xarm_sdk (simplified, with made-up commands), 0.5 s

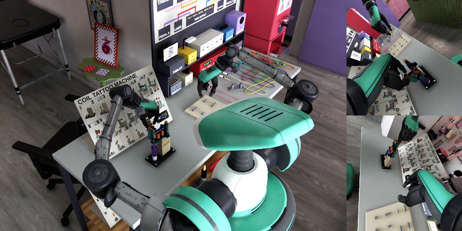R 424 -367 1120, 0 0 -100, 59 81 0, 15, tips 15 26 125, 15 68 125, 6 43 74, -10 40 66, -21 39 59. L 485 -75 1102, 0 -1 -100, 19 98 -1, 8, tips 15 -31 124, 16 -63 125, 6 -43 74, -9 -40 66, -21 -39 60. Base. Camera -223 566 1950, 51 -56 -65, -74 -67 0
right.set_servo_cartesian([423.5, -366.6, 1120.1, -180.0, -0.2, 144.0])
right.set_gripper_position(129)
right.move_thumb(15.2, 26.1, 124.7)
right.move_index(14.7, 67.9, 125.5)
right.move_middle(6.2, 43.2, 74.0)
right.move_ring(-9.5, 40.0, 65.6)
right.move_little(-21.0, 38.8, 59.4)
left.set_servo_cartesian([484.6, -74.9, 1102.5, -179.5, -0.1, 169.2])
left.set_gripper_position(68)
left.move_thumb(14.7, -30.7, 124.0)
left.move_index(15.5, -63.4, 125.1)
left.move_middle(6.3, -43.4, 73.8)
left.move_ring(-9.5, -40.1, 66.3)
left.move_little(-21.0, -38.8, 59.7)
base.move(0.0, 0.0, 0.0)

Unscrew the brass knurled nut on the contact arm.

right.set_servo_cartesian([423.3, -366.1, 1120.4, -179.9, -0.2, 144.0])
right.set_gripper_position(128)
right.move_thumb(15.1, 25.6, 124.7)
right.move_index(14.7, 68.3, 125.4)
right.move_middle(6.1, 43.4, 74.3)
right.move_ring(-9.6, 39.9, 65.4)
right.move_little(-20.7, 39.0, 58.8)
left.set_servo_cartesian([484.9, -74.4, 1103.1, -179.6, -0.1, 169.1])
left.set_gripper_position(0)
left.move_thumb(15.3, -38.5, 122.9)
left.move_index(16.0, -55.4, 123.9)
left.move_middle(6.2, -43.5, 72.4)
left.move_ring(-9.5, -40.2, 64.8)
left.move_little(-21.3, -39.3, 59.4)
base.move(0.1, 0.0, 0.0)
